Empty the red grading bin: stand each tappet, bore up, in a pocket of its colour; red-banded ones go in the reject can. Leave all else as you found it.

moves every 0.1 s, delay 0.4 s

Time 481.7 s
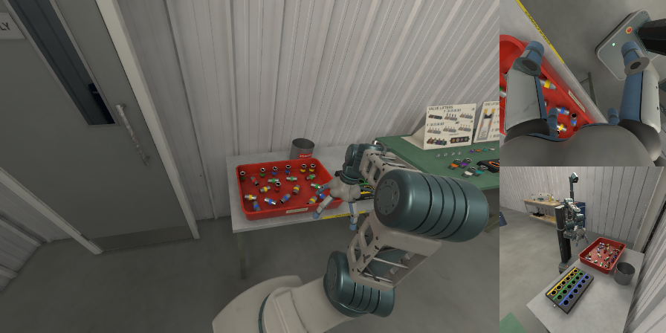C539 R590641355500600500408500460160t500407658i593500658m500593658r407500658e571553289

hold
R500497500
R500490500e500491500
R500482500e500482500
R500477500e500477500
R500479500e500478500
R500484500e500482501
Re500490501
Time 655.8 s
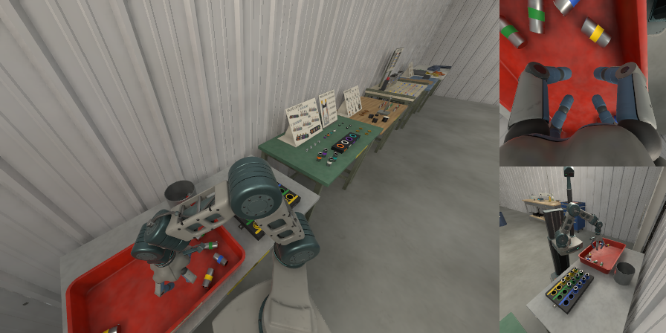C539 R440664299496600507461505408060t500461657i539500657m500540658r461500657e506561305

R454507464498498499500
R456508467498498499500
R462509470498498500500
R470508477498499500500
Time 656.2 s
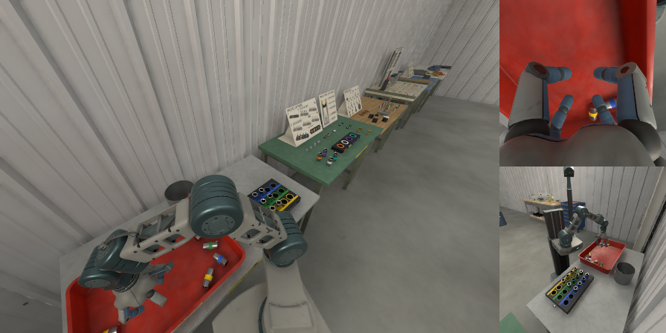C539 R421666284499600504463503407060t500461657i539500657m500540658r461500657e487568299

R481506485
R490504493
R497502498499500501500
hold
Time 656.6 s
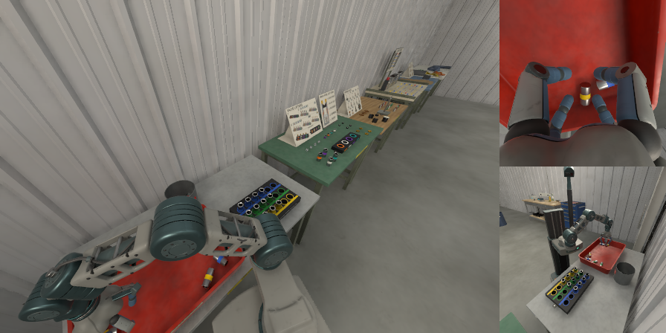C539 R404670271501600501466501406060t500461657i539500657m500540658r461500657e469577292

hold
hold
R500504500
R500510500
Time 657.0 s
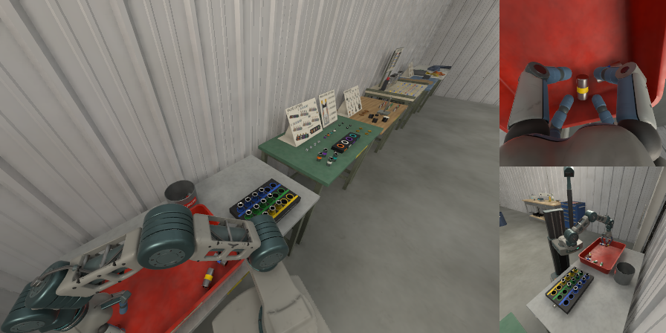C539 R400671268501600500466500406060t500461657i539500657m500540658r461500657e463580290

R500517501500499500500
R501522501
R501523501
R500520500t500505500i494500500m500494500r505500500
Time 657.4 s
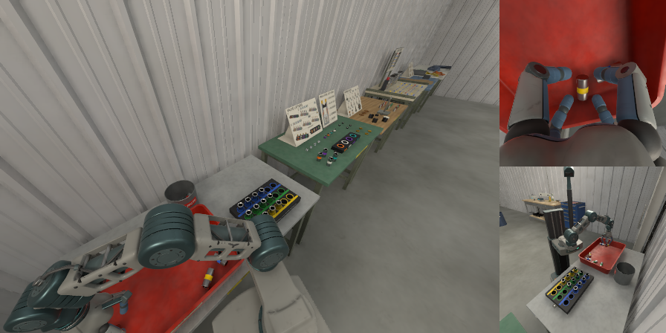C539 R400672268500600500466500406060t500461657i539500657m500540658r461500657e463580290

R500514500t500511500i488500500m500488500r511500500
R500508500500500501500t500511500i488500500m500488500r511500500e500506500
Rt500511500i490500500m500489500r511500500e503505501
R501501500t500499500i499500499m500497498r502500499
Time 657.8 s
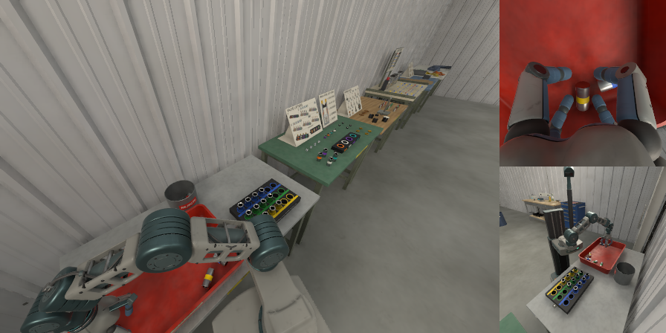C539 R400681268501600500466500406060t500461657i539500657m500539658r461500657e462583290

Rt500499499i497500497m500492496r506500497
Rt500501498i494500496m500488494r511500495
R502500503t500503498r511500495
R504500506
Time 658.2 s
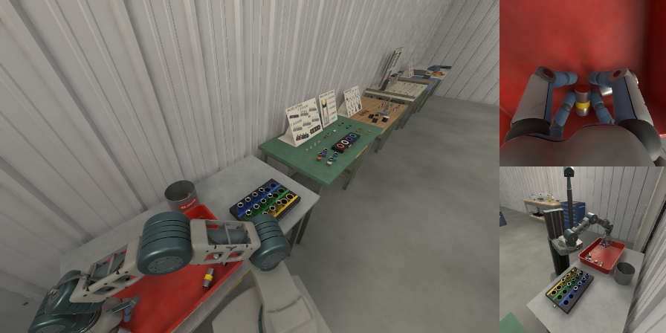C539 R400684268500600500467500406038t500474657i526500658m500531659r468500659e461586289

R507500511
R510500514r510500496
R512499516
R512499517
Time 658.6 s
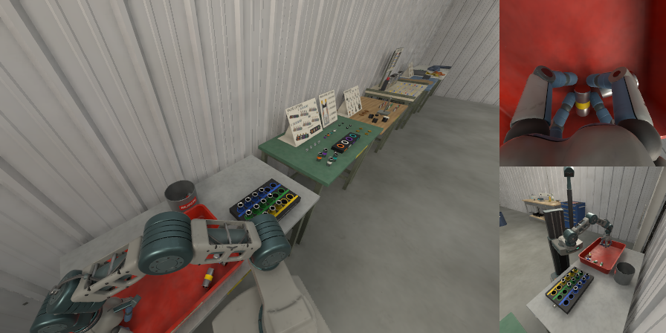C539 R401684269500600500466500406037t500474655i522500654m500530657r469500657e462586290

R512499518m500490496
R512499517
R512499516
R511499516
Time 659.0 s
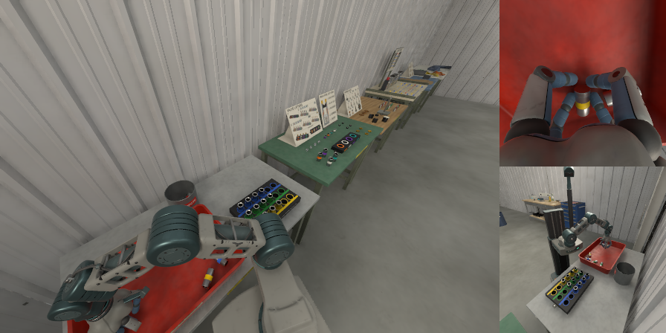C539 R405684275500600500467500406037t500474655i521500654m500530657r469500657e465584293

R508499513t500496501i504500501m500495497r506500498
R506500508t500490502i513500503m500503500r498500500
Rt500487502i518500503m500509500r492500500
R500498501i515500503m500509501r492500501
